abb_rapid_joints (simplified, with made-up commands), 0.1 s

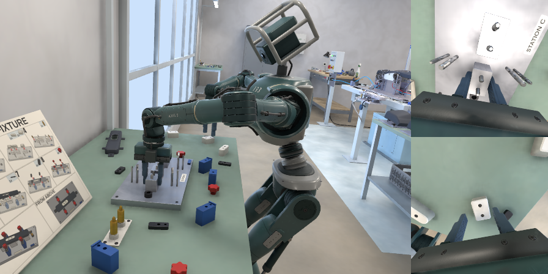R joints 119 79 -125 138 -91 81 18, 297 -288 57, 0 1 -100, 63 -77 -1, 58. L joints 111 60 -122 102 97 -75 -52, 452 330 47, 0 0 -100, -100 0 0, 36. Torso joints 357. Base. Camera 259 1290 482, 3 -96 -28, -100 -5 7
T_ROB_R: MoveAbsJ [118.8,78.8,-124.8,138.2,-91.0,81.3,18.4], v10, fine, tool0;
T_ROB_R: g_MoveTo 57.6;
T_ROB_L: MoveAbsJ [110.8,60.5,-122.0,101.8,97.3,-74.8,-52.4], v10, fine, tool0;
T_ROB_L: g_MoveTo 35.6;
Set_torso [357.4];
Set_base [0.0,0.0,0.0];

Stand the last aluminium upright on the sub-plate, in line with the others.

T_ROB_R: MoveAbsJ [117.6,78.6,-125.4,137.8,-92.3,80.3,18.3], v50, fine, tool0;
T_ROB_L: MoveAbsJ [110.7,60.5,-122.0,101.8,97.3,-74.7,-52.4], v10, fine, tool0;
T_ROB_L: g_MoveTo 0.0;
Set_base [0.0,0.2,0.0];
